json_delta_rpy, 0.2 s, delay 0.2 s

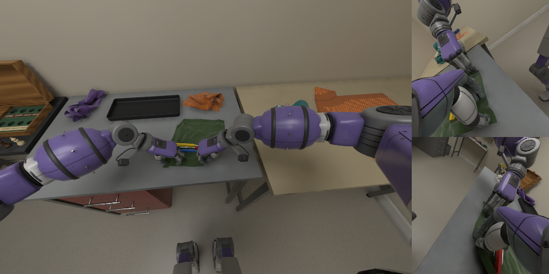R 387 -36 826, 0 0 -100, 13 99 0, 0, tips 15 48 123, 23 60 125, 6 55 124, -10 43 56. L 396 115 818, 0 0 -100, -2 100 0, 35, tips 15 -22 125, 24 -72 125, 6 -72 125, -10 -40 66. Base. Head -5 55. Camera 142 -6 1342, 57 -5 -82, -9 -100 0

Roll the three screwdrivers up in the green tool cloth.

{"left": {"position": {"x": -0.7, "y": -0.2, "z": -2.3}, "grip": 0.37}}
